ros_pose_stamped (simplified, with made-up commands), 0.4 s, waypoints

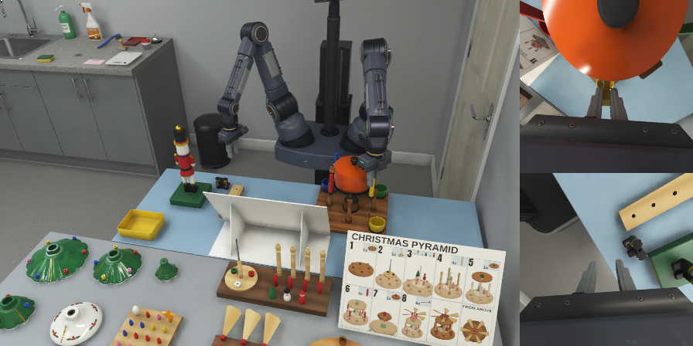R 272 -379 893, 0 0 -100, 92 -40 0, 30. L 472 215 961, 0 0 -100, -70 71 0, 11. Base. Camera 1764 208 1902, -78 -25 -58, -26 96 -6
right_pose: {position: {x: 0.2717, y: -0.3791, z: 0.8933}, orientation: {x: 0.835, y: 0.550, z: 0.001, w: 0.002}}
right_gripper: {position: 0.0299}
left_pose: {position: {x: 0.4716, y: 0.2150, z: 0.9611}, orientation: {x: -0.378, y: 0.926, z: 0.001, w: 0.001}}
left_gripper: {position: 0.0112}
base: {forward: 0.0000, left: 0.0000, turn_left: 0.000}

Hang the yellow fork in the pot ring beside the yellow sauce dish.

right_pose: {position: {x: 0.2723, y: -0.3795, z: 0.8933}, orientation: {x: 0.835, y: 0.550, z: 0.001, w: 0.002}}
left_pose: {position: {x: 0.4715, y: 0.2152, z: 0.9614}, orientation: {x: -0.372, y: 0.928, z: 0.003, w: 0.004}}
left_gripper: {position: 0.0272}
